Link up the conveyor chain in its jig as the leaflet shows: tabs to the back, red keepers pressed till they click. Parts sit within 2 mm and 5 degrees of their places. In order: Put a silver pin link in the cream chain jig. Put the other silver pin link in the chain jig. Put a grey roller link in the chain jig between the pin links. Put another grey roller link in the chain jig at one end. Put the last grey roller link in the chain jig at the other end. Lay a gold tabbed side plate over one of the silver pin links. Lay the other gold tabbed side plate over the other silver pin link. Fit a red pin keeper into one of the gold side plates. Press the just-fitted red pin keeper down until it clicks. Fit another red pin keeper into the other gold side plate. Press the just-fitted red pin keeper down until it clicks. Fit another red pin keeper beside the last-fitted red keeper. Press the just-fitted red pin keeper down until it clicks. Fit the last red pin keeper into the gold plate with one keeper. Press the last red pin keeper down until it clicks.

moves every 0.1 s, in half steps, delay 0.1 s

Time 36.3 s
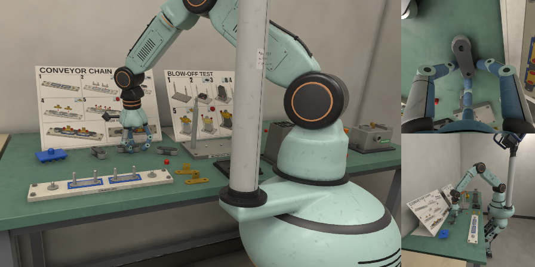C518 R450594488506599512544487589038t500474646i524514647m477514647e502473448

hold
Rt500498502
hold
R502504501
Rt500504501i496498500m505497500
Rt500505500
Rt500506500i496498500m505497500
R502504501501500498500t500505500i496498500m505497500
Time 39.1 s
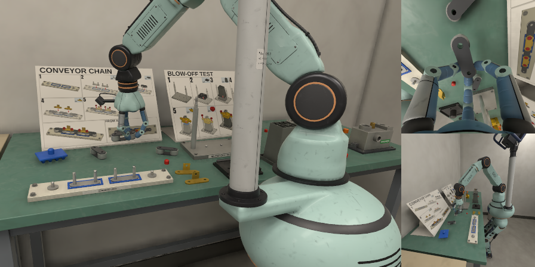C518 R449575469505599511541488590021t500481646i519510646m486508645e509457435

R493486380494488501500
R494508382493486502500
R494524398495490504500
R496526422
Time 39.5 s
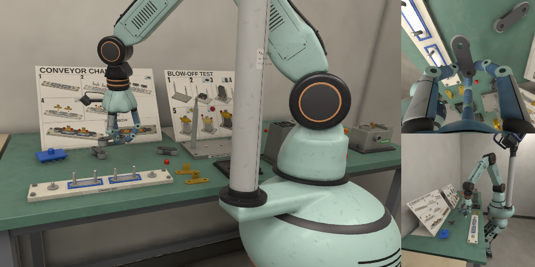C518 R447574443502600509533491594021t500481646i519510646m486508645e509453425

R497522445497500500500
R498514466497502500500
R499506482
hold
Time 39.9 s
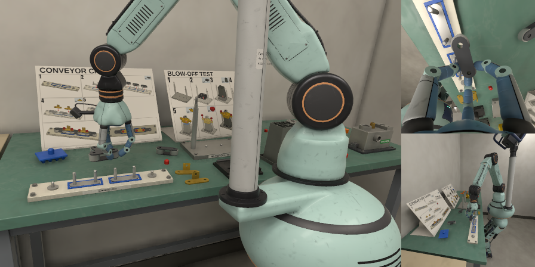C518 R446578433502600508533492594021t500481646i519510646m486508645e507454422

Rm524485483
R500500500499500502500
hold
hold
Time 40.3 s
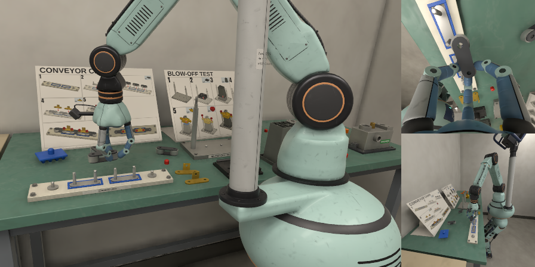C518 R446578432501600507533493594021t500481646i518510646m486508645e507454422

hold
R506498489498502503500
R512500477498502506500
R516502472498502506500
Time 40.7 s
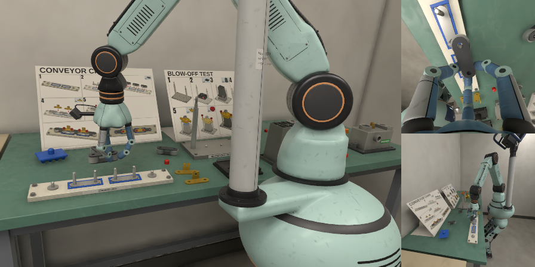C518 R447578430499600507534494594021t500481646i518510646m486508645e508453421

R515504474498502506500
R508508483t501524487i473482481m523485484
R502512494
R501514498
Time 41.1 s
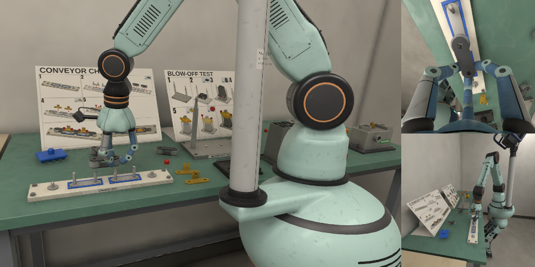C518 R449580426497600506535496593021t500481646i519510646m486508645e509452420

R500512500
R500512500
R500512500
hold
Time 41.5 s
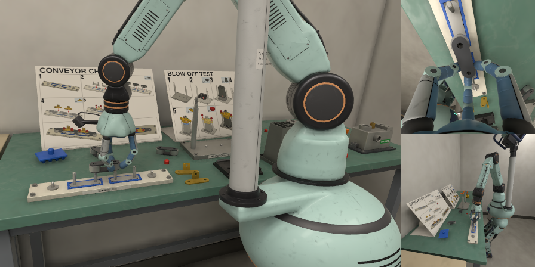C518 R449583426497600506535496593021t500481646i519510646m486508645e507454420

hold
hold
R500500500
R500500500
Rt501524486m523486485
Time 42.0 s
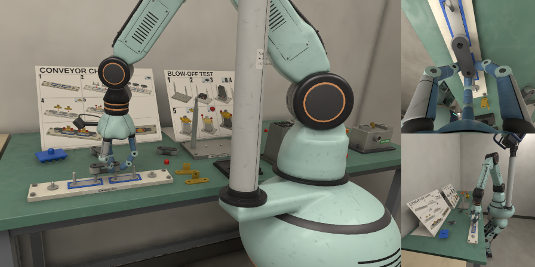C518 R449584426497600506535496593021t500481646i519510646m486508645e507454420

hold
hold
R500504500
R500510500
R500514500
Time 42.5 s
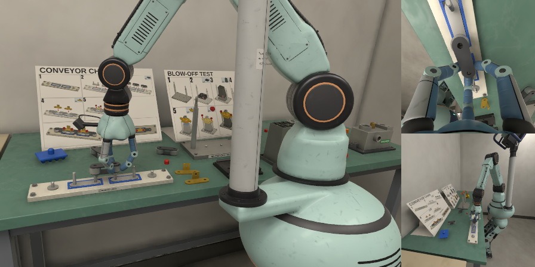C518 R449585426497600506535496593021t500481646i519510646m486508645e506455420

R500516500501500498500
R500516500t501524486m522485485
R500516500t501524486i472482480
R500514500500500500500t501524486
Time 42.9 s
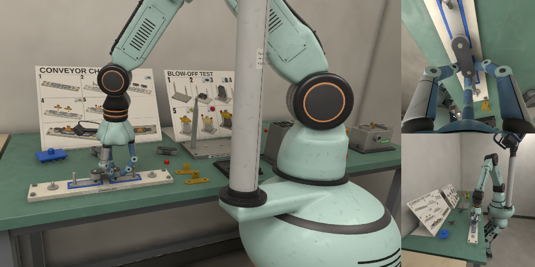C518 R449589426498600506535495593021t500481646i519509646m486508645e503457420

R500514500t501524487m522486486
Rt501524486
R500502500500500500500t501524486
Rt501524486
